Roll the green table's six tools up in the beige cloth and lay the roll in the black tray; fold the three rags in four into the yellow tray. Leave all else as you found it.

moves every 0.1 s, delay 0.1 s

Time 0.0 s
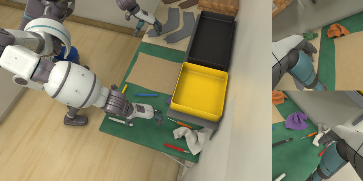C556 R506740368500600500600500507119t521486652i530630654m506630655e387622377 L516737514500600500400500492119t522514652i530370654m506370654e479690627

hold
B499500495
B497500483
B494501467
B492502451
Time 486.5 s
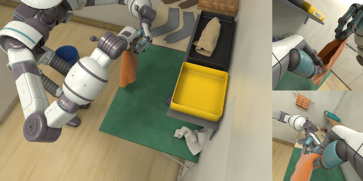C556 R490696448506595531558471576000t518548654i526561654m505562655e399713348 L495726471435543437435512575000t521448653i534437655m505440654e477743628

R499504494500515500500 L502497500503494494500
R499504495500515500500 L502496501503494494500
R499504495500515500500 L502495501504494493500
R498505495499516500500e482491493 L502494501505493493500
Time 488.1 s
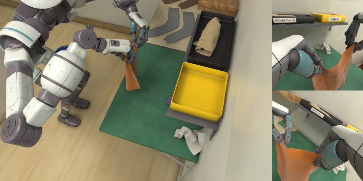C556 R489708437527596509596473497000t519548654i526562654m505561655e387705343 L501717472489581442413520546000t522448653i534436655m505440654e486720624

R500508496498513501500e512494504 L501494499507492495500
R500507496498512500500 L501495500507493495500
R500506496499511500500 L501495499506493495500
R499506497499510501500 L501495499505494496500
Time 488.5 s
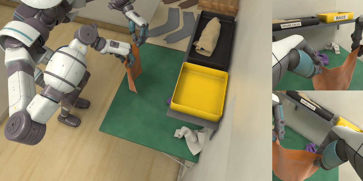C556 R489711435528596503594473479000t519548654i526562654m505561655e392703345 L502715473501586449410523538000t522448653i534436655m505440654e490715618

R499505498499508501500 L500496499505495497500
R500504498499507500500 L501497500504496497500
R500502498499505500500 L500498500503497498500
R500502499
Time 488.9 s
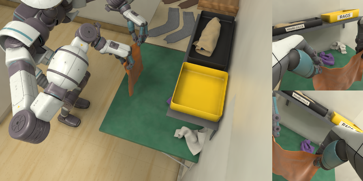C556 R489713433527596499591474469000t519548654i526562654m505561655e395703346 L503714473508589455409525533000t522448653i534436655m505440654e493713613

hold
R500501500500501500500
hold
hold
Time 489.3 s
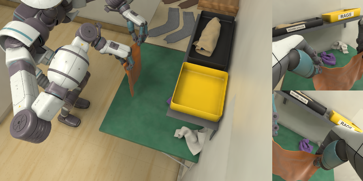C556 R489713433527596498591474468000t519548654i526562654m505561655e395703346 L503713473509589456409525533000t522448653i534436655m505440654e493712613

hold
hold
hold
hold
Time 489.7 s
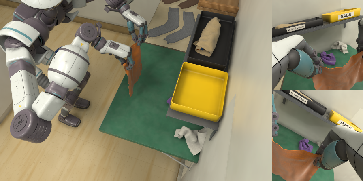C556 R489713433527596498591474468000t519548654i526562654m505561655e395703346 L503713472509589456409525533000t522448653i534436655m505440654e493712613

hold
hold
hold
hold
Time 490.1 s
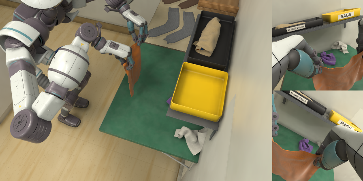C556 R489713433527596498591474468000t519548654i526562654m505561655e395703346 L503713473509589456409525533000t522448653i534436655m505440654e493712613

hold
B499498500
B497495500
L500499499 B495490500
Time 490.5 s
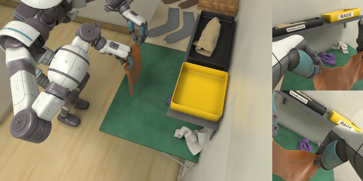C556 R489713433527596498591474468000t519548654i526562654m505561655e395703346 L502713472509589455409525533000t522448653i534436655m505440654e492712612

B493485500
B491480500
B489476500
B487473500
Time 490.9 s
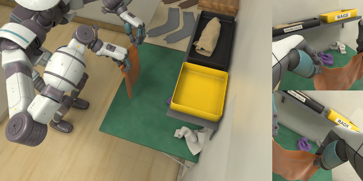C556 R483713428527596498591474468000t519548654i526562654m505561655e389703340 L497713467509589455409525533000t522448653i534436655m505440654e486712606

B485470500
B484467500
B483464500
B482462500
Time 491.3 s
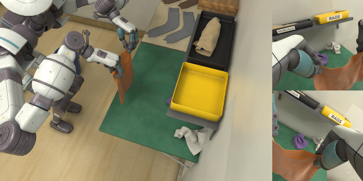C556 R472713416527596498591474468000t519548654i526562654m505561655e378703329 L486713455509589455409525533000t522448653i534436655m505440654e476712596

B481461500
B481461500
B481461500
B481461500
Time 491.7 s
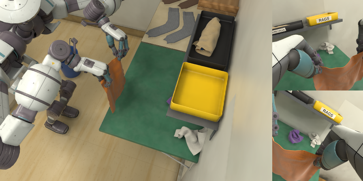C556 R460713405527596498591474468000t519548654i526562654m505561655e366703316 L474713444509589456409525533000t522448653i534436655m505440654e463712583

B482462500
B483464500
B483466500
R501500501 B484469500
